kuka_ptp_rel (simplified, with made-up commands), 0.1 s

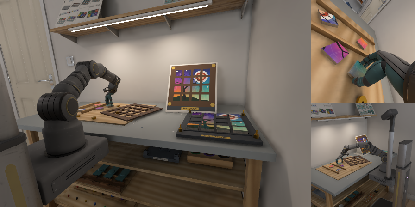R joints -15 53 -3 56 39 51 -69, 620 221 28, 1 0 -100, 47 88 0, 43, tips 13 11 104, 18 67 105, 3 67 105. Torso joints 437. Base. Camera -321 -523 273, 91 36 -22, 35 -93 -6

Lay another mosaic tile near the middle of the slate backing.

PTP_REL {A1 0.43, A2 -4.16, A3 -0.62, A4 4.45, A5 -0.02, A6 -0.90, A7 1.11}
GRIP(28.7)
